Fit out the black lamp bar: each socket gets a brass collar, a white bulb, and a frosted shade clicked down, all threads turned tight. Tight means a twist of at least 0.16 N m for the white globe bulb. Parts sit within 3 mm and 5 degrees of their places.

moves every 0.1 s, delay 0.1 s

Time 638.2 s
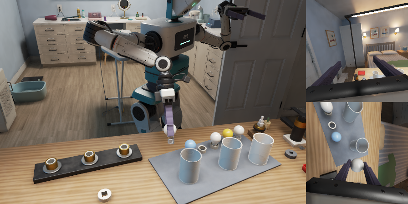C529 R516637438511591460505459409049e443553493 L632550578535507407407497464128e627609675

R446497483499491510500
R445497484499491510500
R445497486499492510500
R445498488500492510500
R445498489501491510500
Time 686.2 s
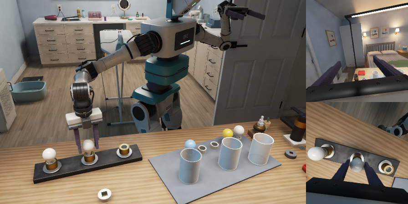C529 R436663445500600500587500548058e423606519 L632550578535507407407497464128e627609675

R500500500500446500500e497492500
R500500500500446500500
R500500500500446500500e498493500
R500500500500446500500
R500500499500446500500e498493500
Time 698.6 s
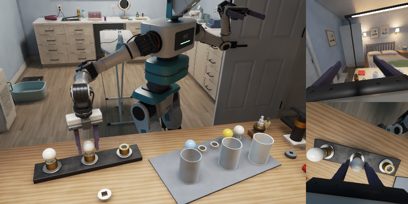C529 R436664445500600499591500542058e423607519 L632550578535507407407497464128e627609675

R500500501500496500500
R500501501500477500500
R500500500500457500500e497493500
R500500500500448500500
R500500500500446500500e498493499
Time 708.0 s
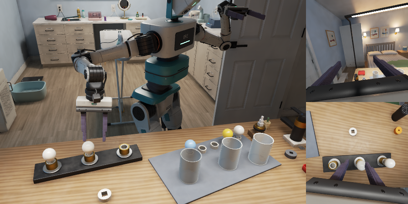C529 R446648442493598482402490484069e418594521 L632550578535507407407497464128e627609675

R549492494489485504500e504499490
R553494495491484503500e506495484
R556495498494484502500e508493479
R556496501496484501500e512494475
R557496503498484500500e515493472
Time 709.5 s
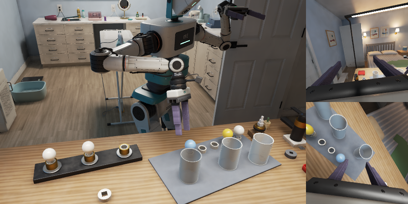C529 R536642449514591462451473417070e451579480 L632550578535507407407497464128e627609675

R553500519499484500500e543488484
R553500521499484501500e544488486
R553500522499484501500e544491489
R551502524500484501500e545491493
R550503525501483501500
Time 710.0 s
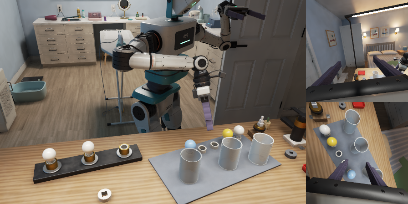C529 R566642460524591467480471406070e476574472 L632550578535507407407497464128e627609675

R549502527502483502500
R547504529504484505500
R544506530505485507500
R540508529506485509500
R534510528507486511500
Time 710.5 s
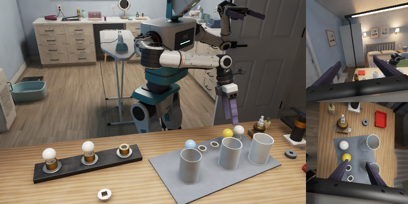C529 R592644476524595480512477403070e503571472 L632550578535507407407497464128e627609675

R529512527508488511500
R523517524507489512500
R516520519506490512500
R508520512505493508500
R502517504503496504500
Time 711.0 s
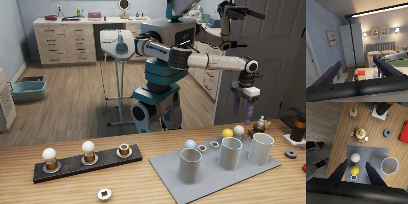C529 R607653490504600497538496407070e530576482 L632550578535507407407497464128e627609675

R500510500
hold
hold
hold
hold
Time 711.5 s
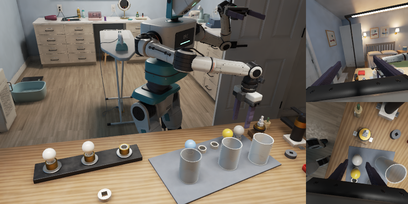C529 R607657491500600500541500409070e533579484 L632550578535507407407497464128e627609675

hold
R500509499
R500519499
R499527499
R500528500e505509503
R500523500e505507503
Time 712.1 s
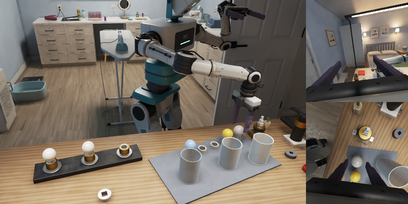C529 R607664490500600500541500409070e534582484 L632550578535507407407497464128e627609675

R500516500e504507502
R499509500e500506500
hold
hold
R500500500500500500474
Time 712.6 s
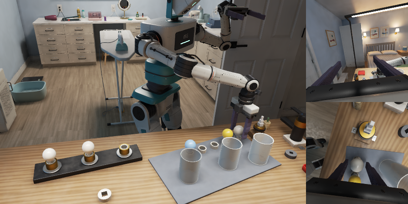C529 R607672490500600500541500409070e535585485 L632550578535507407407497464128e627609675

hold
hold
hold
hold
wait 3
R501486500
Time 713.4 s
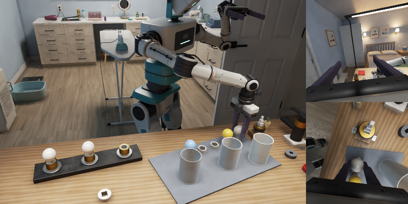C529 R607672490500600500541500409049e535585485 L632550578535507407407497464128e627609675

R501472500499500500500
R500465497497497495500
R499464494494493490500
R494465488492490489500
R489467482490489490500
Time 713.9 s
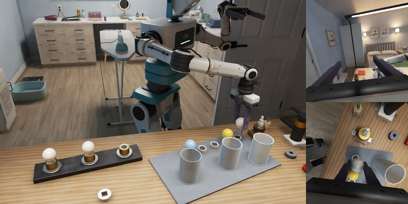C529 R607658489508600495545492411049e529577481 L632550578535507407407497464128e627609675

R482471477489489492500
R475475473488488494500
R469480470488487496500
R463483469488487499500
R458486470488487503500
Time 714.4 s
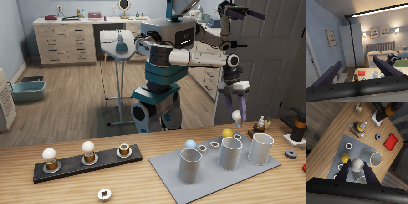C529 R596643476526594478561466428049e506570473 L632550578535507407407497465128e627609675

R455489471489487505500e455495498
R453491473491488507500
R451493475493488509500
R450495477494487511500
R449496479494487511500
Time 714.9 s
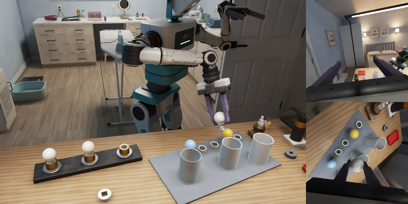C529 R568637459524591466581462456049e475570472 L632550578535507407407497465128e627609675

R448497482494487510500
R447497484494487510500
R446498485495488511500
R446498487496488512500
R446499489496487512500
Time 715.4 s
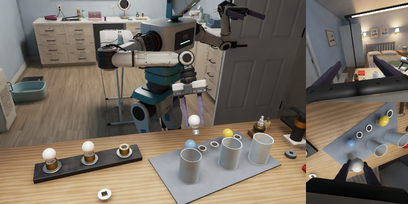C529 R542635450517591462594474479049e455576478 L632550578535507407407497465128e627609675

R445500492497487512500
R444501495498487512500
R445501497500487512500e470523528
R445503500503487512500e476523527
R447504502506487511500
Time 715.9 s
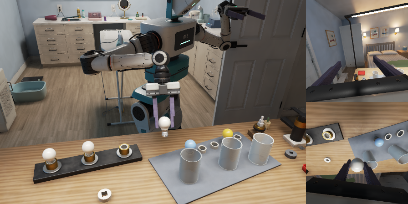C529 R511635447507592461600495505049e435588493 L632550578535507407407497465128e627609675

R449506505509487510500
R452507509511487508500
R457510511513488506500
R462513512514489504500e488494517
R469518512514489502500e490487513
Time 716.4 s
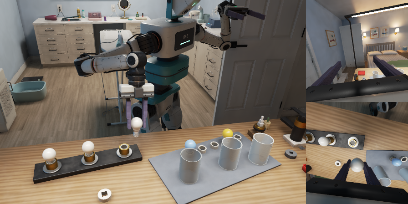C529 R484639450500598479595507530049e425594507 L632550578535507407407497464128e627609675

R477521511513490501500
R487520507509494500500
R496517503505497500500
R500510501
R501502501501499500500
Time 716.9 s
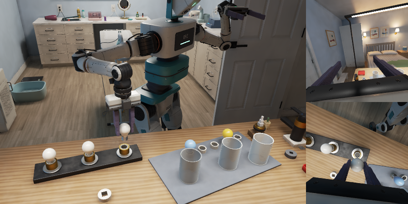C529 R473649455500600499590500544049e422590511 L632550578535507407407497464128e627609675

hold
R500500500
hold
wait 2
R498508502
R496517505
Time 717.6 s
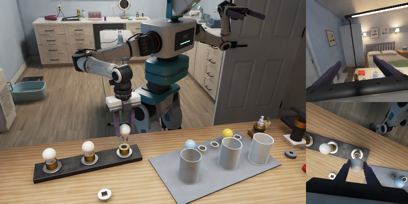C529 R473650455500600500589500545049e422590510 L632550578535507407407497464128e627609675

R496520506e497506508
R497519504
R499516502
R499512501
R500509500
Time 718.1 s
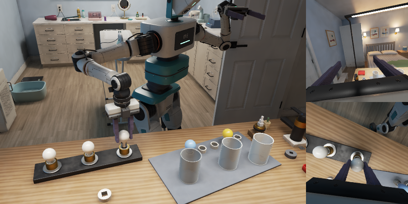C529 R472659457500600500589500545049e421591513 L632550578535507407407497464128e627609675

R500508500500504500500
R500505500500523500500
R500502499500543500500e500505501
R500502499500552500500
R500502499500554500500e500506501
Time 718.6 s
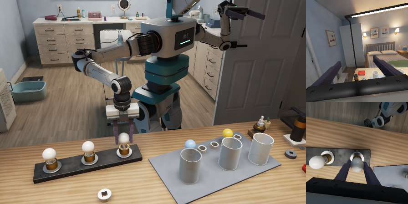C529 R471662457500600500599500513049e421592513 L632550578535507407407497464128e627609675

R501502499500554500500
R501502499500554500500e500505501
R501502499500553500500
R501502499500553500500e501507501
R502502499500554500500
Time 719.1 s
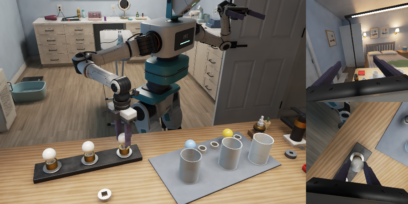C529 R471662458500600500563500422049e421594513 L632550578535507407407497464128e627609675

R502502499500554500500e501506500
R502502498500554500500
R502502498499554500500e502505499
R502502498499554500500e502508500
R502502497499554499500
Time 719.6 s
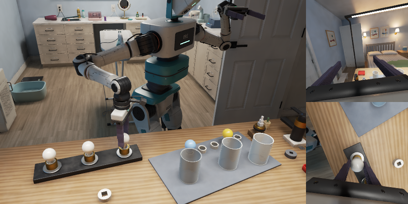C529 R471663458499600500467500406049e422597514 L632550578535507407407497464128e627609675

R502502497499554500500e502507500
R502502497499554500500
R502502496499554500500e502508501
R501502496499554500500e502509501
R501502496499554500500e502508501
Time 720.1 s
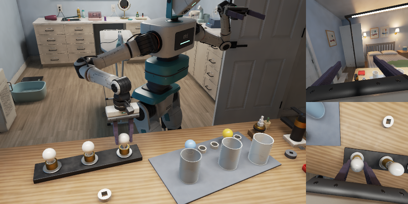C529 R471663458500600501402500478049e423601514 L632550578535507407407497464128e627609675

R501502496499554501500e502508501
R500502496499554501500e500498499
R500502496499554501500
R500502496499554501500
R500502497500554501500e501505500
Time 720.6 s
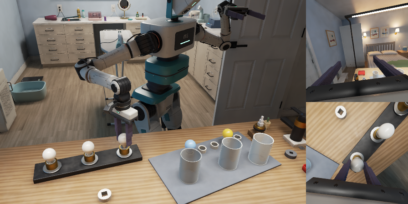C529 R472663458500600501438500578049e423602515 L632550578535507407407497464128e627609675

R499502497500554500500e500499499
R499502497500554500500
R499502498500554501500e501502499
R499502498500550501500
R499501498500532500500
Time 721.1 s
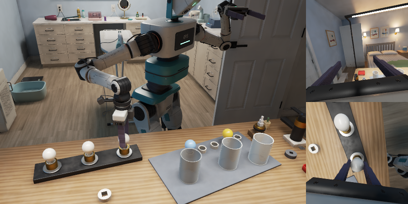C529 R472663458500600500524500597049e423603515 L632550578535507407407497464128e627609675

hold
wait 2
R499501499500500500510
R499501499500500500509
hold
hold
